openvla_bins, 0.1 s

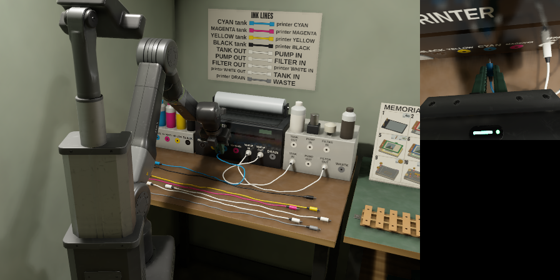R 40 41 1719, 19 64 75, 92 15 -36, 11. Camera 737, 0 -93 -37

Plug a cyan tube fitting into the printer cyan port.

131 127 131 128 128 128 1
